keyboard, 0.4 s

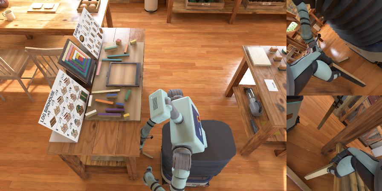R -31 1821 728, -1 100 4, -43 3 -90, 6, tips 14 29 104, 18 48 106, 5 49 105. L 42 1736 483, 0 100 0, -3 0 -100, 4, tips 13 -31 104, 18 -49 106, 3 -46 105. Base. Camera 2048, -1 80 60, 100 1 0

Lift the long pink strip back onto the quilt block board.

R> a1 f30 w1 x6 L> x4
